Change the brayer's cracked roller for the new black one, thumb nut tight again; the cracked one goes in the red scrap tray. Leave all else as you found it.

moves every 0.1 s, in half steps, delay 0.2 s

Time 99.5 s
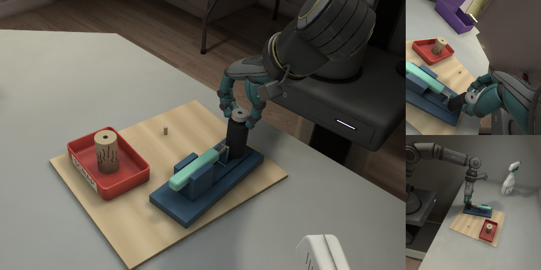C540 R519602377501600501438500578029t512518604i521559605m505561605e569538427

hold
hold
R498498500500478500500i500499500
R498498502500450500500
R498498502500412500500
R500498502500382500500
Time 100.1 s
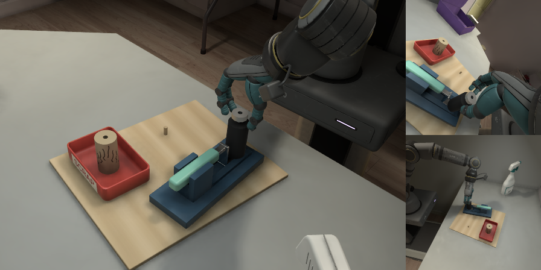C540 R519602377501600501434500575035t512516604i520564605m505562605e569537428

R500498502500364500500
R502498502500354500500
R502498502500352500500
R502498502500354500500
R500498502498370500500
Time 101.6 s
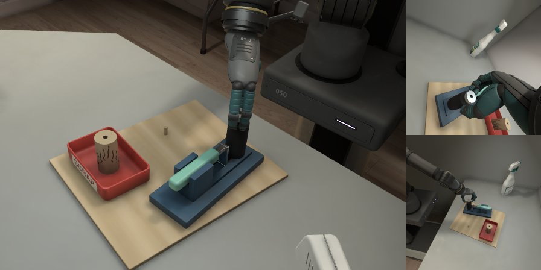C540 R519602378499600502502502400035t512516604i520563605m505562605e570527453

R498498500496350499500
R500498502498356498500t500504500i500497500m500497500
R499498504498378498500t500510500i500491500m500491500
R499500504500406498500t501502500i500500501m501500500e458548443
R500500502500444498500t501507499i500498500m500498500
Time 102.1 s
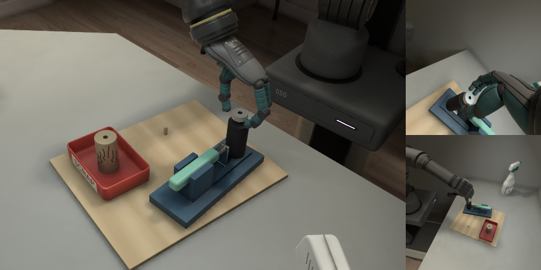C540 R519601378498600499581501441031t512518604i520562605m505561605e559534438

R500500500500480498500t500502500i500497500m500497500
R500500500500518500500t500504500i500494500
R498500502500554500500t500503500i500495500m500496500
R500498500500592500500t500502500i500499500m500499500
R500498500500622500500t501508498i499498499m500497499
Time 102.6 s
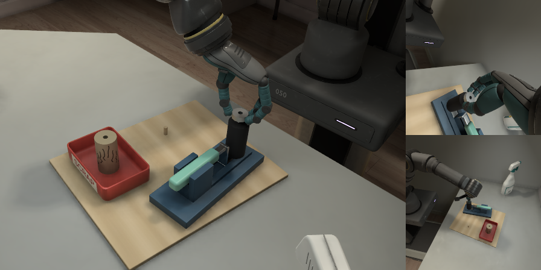C540 R519601378499600499593500463020t513523605i520556606m505556605e554540431

R500500500500640500500t501514496i499495498m500495498
R500500502500646500500t502516495i499493498m500493497
R498500502498646500500i499492498
R498500502498640500500t502516495i499491498m500492497
R498500502498624500500
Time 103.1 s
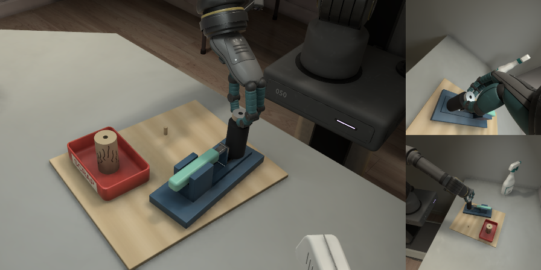C540 R519602378498600501533501405017t513526604i520555605m505555605e565530445

R500498500498608502500i499491497
R498498498498594502500
R499498496498588502500
R499498496498588502500
R499498496498588502500
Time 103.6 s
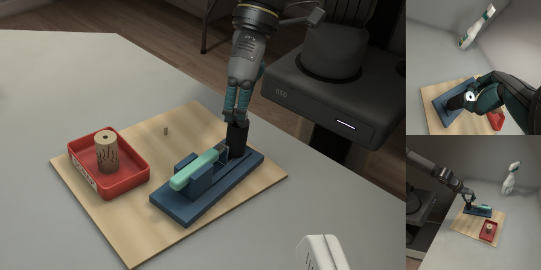C540 R519602379499600502454501411016t513526604i520555605m506554605e573526459

R496498497500596502500
R494498497500614502500
R494498497500632502500
R494498497499644504500
R494498499499650504500
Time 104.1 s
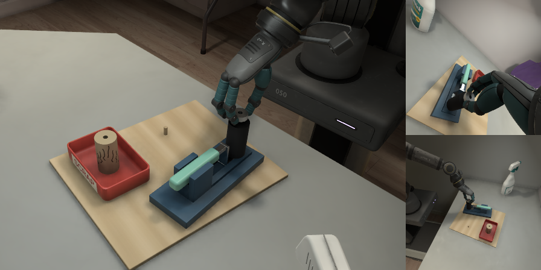C540 R519602378501600502405502468016t513526604i520555605m506554605e574526454

R496498499499650504500e486542380
R498500500500642502500
R500500500502620502500
R500500502502590500500t501510497i499495499m499495499
R500500502500554500500t500502500i500499500m500499500
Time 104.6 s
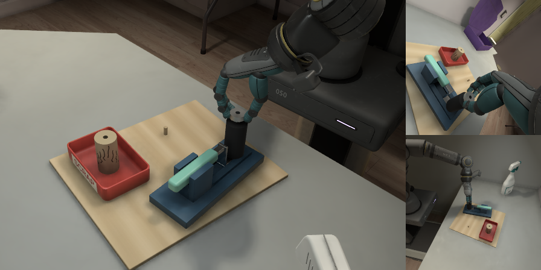C540 R518602378501600501416500555016t513526604i520555605m506554605e572532437

Rt500499500i500501500m500501500
Rt500499500i500501500m500502500
Rt500499500i500502500
Rt500498500i500503500m500503500
Rt500492500i500507500m500506500
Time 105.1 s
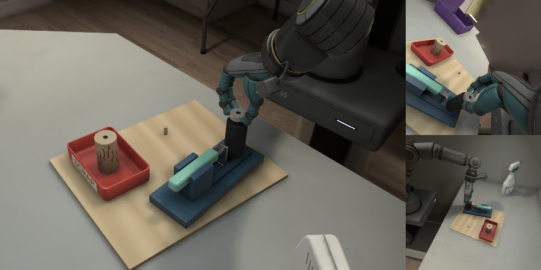C540 R519602378501600501438500578020t513523605i521557605m506556605e569537428

Ri500505500
Rt500495500m500504500
hold
hold
hold
hold
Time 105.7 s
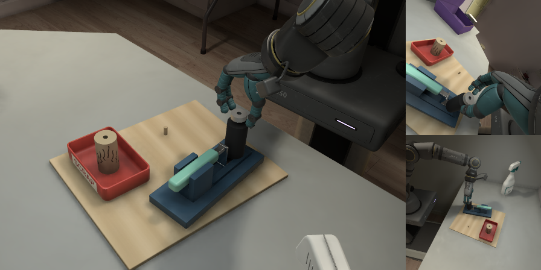C540 R519602378501600501438500578034t512516605i521562605m506563605e569537428

hold
R498498500500478500500
R498498500500450500500
R498498500500412500500
R500500502500382500500
R500500502500364500500
R502500502500354500500
R502498500500352500500
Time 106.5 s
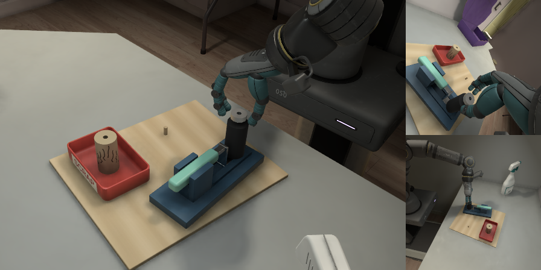C540 R518602378501600501413500549034t512516605i521562605m506563605e572532436

R502498500500354500500
R500498500500370502500
R498498500498388502500
R496498499498404502500
R496498499498410502500
